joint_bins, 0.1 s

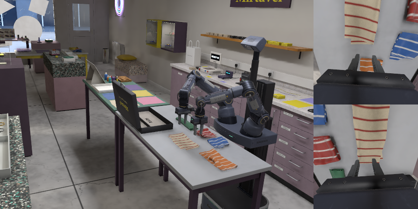R joints 5 51 40 77 -50 78 -45, 540 -80 972, 0 0 -100, 100 0 0, 38. L joints 0 42 21 80 -36 70 -58, 541 135 973, 0 0 -100, -100 0 0, 38. Torso joints 518. Base. Camera 1660 1729 1774, -43 -85 -30, -90 43 4

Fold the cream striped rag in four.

134 128 127 126 127 126 121 88 125 136 127 119 127 130 128 89 128 128 128 128
